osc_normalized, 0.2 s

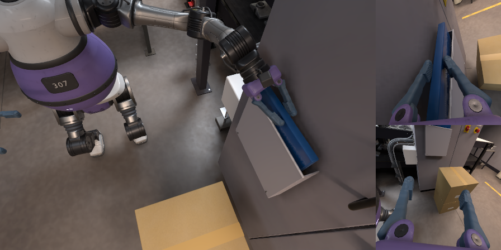R 397 -115 1012, 35 90 -27, 92 -39 -10, 100. L 640 618 1114, 80 36 -48, 27 -93 -26, 23. Camera 840 300 1599, -45 14 -88, 31 95 0

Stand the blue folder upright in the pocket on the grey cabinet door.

[0.000, 0.000, 0.000, 0.000, 0.000, 0.000, -1.00, -0.001, -0.003, -0.042, 0.000, 0.000, 0.000, 1.00]
